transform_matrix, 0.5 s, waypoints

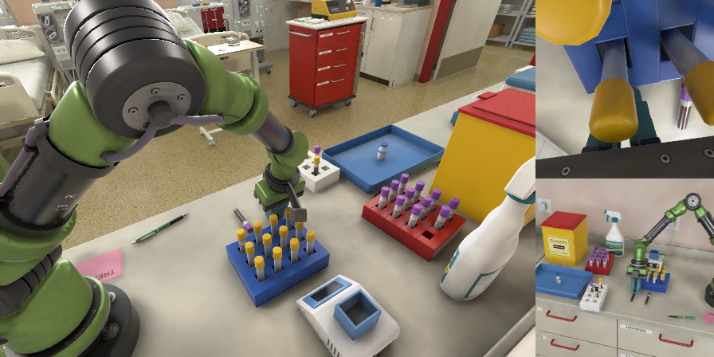R 410 75 17, 1 27 -96, -100 0 -1, 15. Camera 184 -331 477, 37 70 -61, 86 -50 -5
matrix: 0.000 -1.000 0.006 0.410 -0.962 0.001 0.273 0.075 -0.273 -0.006 -0.962 0.017; gripper: 0.015

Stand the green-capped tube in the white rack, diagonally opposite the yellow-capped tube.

matrix: 0.021 -1.000 0.016 0.416 -0.976 -0.017 0.215 0.083 -0.215 -0.020 -0.976 0.035; gripper: 0.011
